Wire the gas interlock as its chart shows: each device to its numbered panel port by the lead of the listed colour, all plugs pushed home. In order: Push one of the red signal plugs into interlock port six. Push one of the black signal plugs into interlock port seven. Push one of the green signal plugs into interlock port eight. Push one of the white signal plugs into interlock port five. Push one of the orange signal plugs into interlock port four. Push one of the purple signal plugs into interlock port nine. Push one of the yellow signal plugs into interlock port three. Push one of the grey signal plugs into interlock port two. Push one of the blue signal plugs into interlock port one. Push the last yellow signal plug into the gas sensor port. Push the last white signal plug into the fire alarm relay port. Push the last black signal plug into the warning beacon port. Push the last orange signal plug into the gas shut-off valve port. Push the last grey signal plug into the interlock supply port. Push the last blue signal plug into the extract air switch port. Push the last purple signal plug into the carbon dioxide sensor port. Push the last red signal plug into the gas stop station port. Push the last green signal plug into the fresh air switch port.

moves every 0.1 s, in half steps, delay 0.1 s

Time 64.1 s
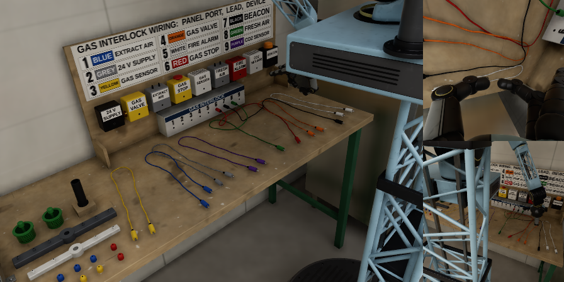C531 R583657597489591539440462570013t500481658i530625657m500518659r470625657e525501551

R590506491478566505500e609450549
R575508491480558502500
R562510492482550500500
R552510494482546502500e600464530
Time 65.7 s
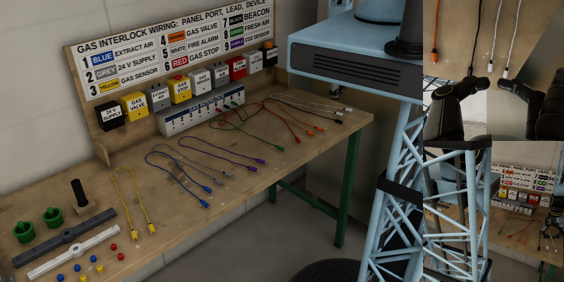C531 R622666590511599501558493581013t500481658i530624657m500518659r470625657e609482570

R502502498500504500500e508500499
hold
hold
hold
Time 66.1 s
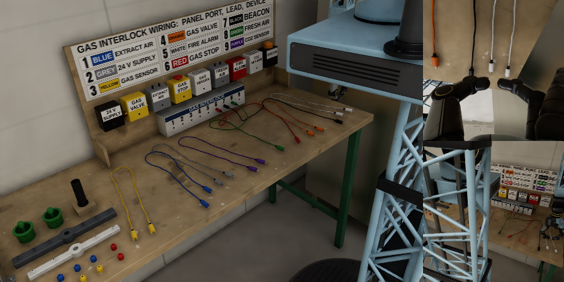C531 R622667589511599500563493577013t500481658i530624657m500518659r470625657e612483570

R496514502
R493530505
R489548509500502500500
R489558511
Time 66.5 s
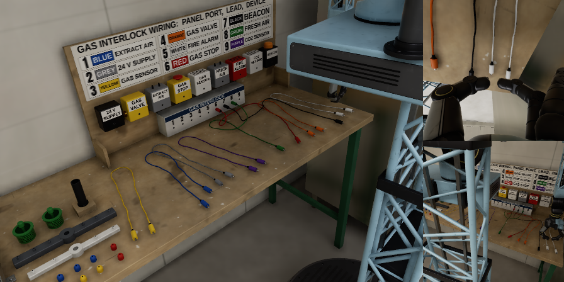C531 R621670590511599500563494577013t500481658i530624657m500518659r470625657e611486571

R491564507
R493560505502502500500
R496546502
R498532500
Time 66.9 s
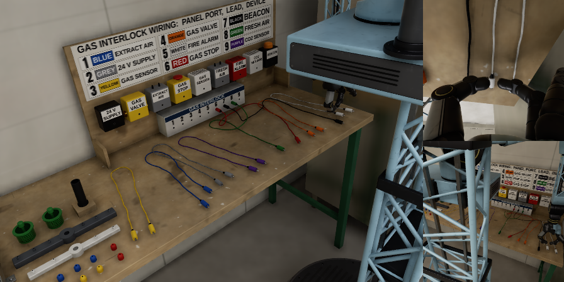C531 R620682592511599499564494576013t500481658i530624657m500518659r470625657e608499574

R500516500
R500508500
hold
hold
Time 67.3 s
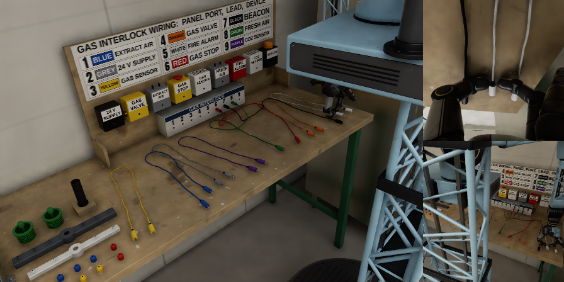C531 R619687592511599500565493576013t500481658i530624657m500518659r470625657e606503576

hold
Rt500503500m500497500
Rt500504500m500496500
Rt500504500
R500500500t500504500m500496500
